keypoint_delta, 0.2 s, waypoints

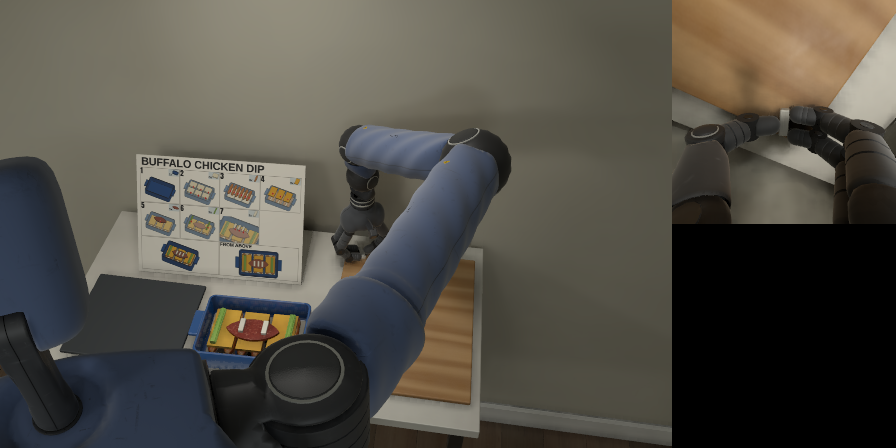R 44 1317 1240, 0 100 0, -97 0 -26, 9, tips 0 -16 159, 15 15 160, -15 15 160. Camera 1332, -1 70 72, 100 2 0

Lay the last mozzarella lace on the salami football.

R500500500496500499504500501t500500500i500499499m500499500
